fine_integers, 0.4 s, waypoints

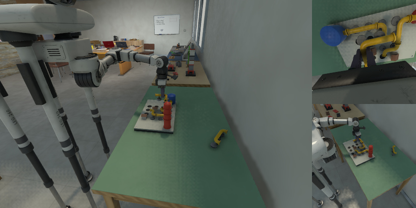R 604 219 127, 2 0 -100, -4 -100 0, 15. Base. Camera 664 -664 538, -11 87 -47, 99 10 -3
60448,21936,12748,-31396,571,-240,1503,0,0,0

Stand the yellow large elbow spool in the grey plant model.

58104,24594,8621,-31396,1069,-196,0,-4,-1,-1
